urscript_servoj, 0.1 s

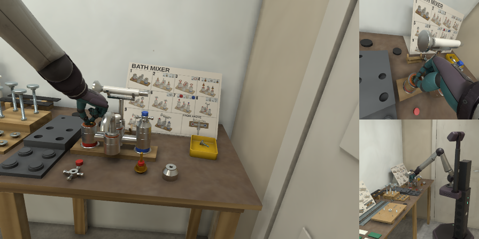R joints -34 26 -18 106 -40 13 84, 588 160 113, 13 22 -97, 93 -37 4, 0, tips 16 38 123, 16 57 124, 7 43 72, -10 40 64, -21 39 58. Torso joints 604. Base. Camera 35 -284 407, 90 23 -36, 29 -95 12
servoj([-0.6011, 0.4603, -0.3116, 1.8476, -0.7014, 0.2336, 1.4698])
rq_move(255)
set_thumb([0.016, 0.038, 0.123])
set_index([0.016, 0.057, 0.124])
set_middle([0.007, 0.043, 0.072])
set_ring([-0.010, 0.040, 0.064])
set_little([-0.021, 0.039, 0.058])
set_torso([0.604])
set_base([0.000, 0.000, 0.0000])

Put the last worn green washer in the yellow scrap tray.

servoj([-0.5971, 0.4608, -0.3088, 1.8455, -0.7000, 0.2342, 1.4666])
set_thumb([0.016, 0.044, 0.121])
set_index([0.017, 0.051, 0.122])
set_middle([0.007, 0.043, 0.070])
set_ring([-0.010, 0.041, 0.062])
set_little([-0.022, 0.039, 0.056])
